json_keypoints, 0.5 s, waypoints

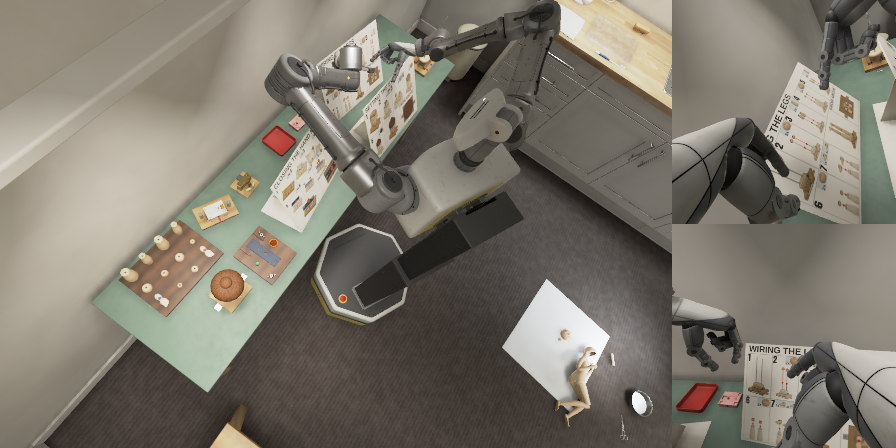R 630 -197 1078, -15 58 -80, 97 26 0, 74, tips 9 -10 133, 17 112 134, 6 47 81, -11 43 72. L 667 -22 1055, 1 2 -100, -89 45 0, 13, tips 15 -30 134, 17 -71 136, 7 -47 80, -11 -44 71. Base. Camera -135 677 2151, 22 -32 -92, -47 -86 19
{"right": {"points": [648.8, -266.5, 1174.0, 585.0, -209.3, 1077.7, 675.7, -185.1, 1077.8], "thumb": [8.7, -10.2, 133.0], "index": [16.7, 112.4, 133.8], "middle": [6.3, 47.4, 80.8], "ring": [-10.8, 43.1, 71.9]}, "left": {"points": [665.9, -24.2, 1175.1, 652.1, -14.2, 1055.2, 681.8, -29.3, 1055.1], "thumb": [15.1, -29.6, 134.4], "index": [16.5, -71.4, 135.8], "middle": [6.7, -46.9, 80.3], "ring": [-10.7, -43.6, 71.1]}, "base": [0.0, 0.0, 0.000]}

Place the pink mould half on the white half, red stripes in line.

{"right": {"points": [648.7, -265.2, 1174.3, 585.1, -208.3, 1077.9, 675.6, -184.1, 1077.9], "thumb": [8.8, -9.9, 133.1], "middle": [6.5, 47.3, 81.3], "ring": [-10.8, 43.1, 71.8]}, "left": {"points": [700.1, 72.7, 1111.7, 687.3, 100.5, 991.6, 731.7, 56.6, 992.9], "thumb": [11.5, -8.9, 133.9], "index": [16.2, -92.7, 135.4], "middle": [6.6, -46.9, 80.4], "ring": [-10.7, -43.9, 70.3]}}
